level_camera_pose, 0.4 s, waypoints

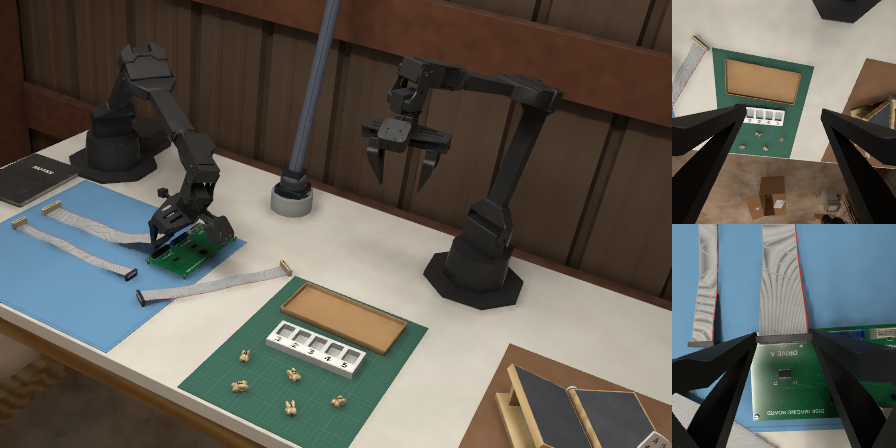R -256 840 1315, -41 89 20, 46 1 89, 47. L 183 592 1180, 3 100 -3, 94 -4 -35, 66. Camera 1692, 6 50 86, 99 -12 0
R436710579459589520546501589047 L546648545503600497594496465066

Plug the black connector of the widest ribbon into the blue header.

R442707590460590519544501590042 L546648545503600496594496465066
